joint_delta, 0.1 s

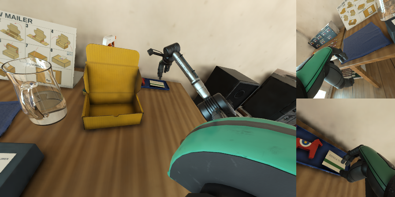R joints 46 71 -4 79 39 -84 33, 536 -664 853, -8 -9 -99, 66 -75 2, 18, tips 15 30 125, 24 62 126, 6 64 125, -10 40 66, -21 39 59. L joints 4 47 44 135 75 -83 -4, 452 350 888, 24 -9 -97, -91 33 -26, 57, tips 15 -11 124, 24 -83 125, 6 -83 125, -10 -41 66, -21 -39 60. Torso joints 114. Base. Head -49 26. Camera 198 -69 1154, 43 -68 -60, -71 -66 23

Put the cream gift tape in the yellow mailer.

R515492491482498512484531t500482500i500518499m500517500r500500500l500500500 L500500500500500500500499t500500500i500500500m500501500l500500500 B500500500 E500500
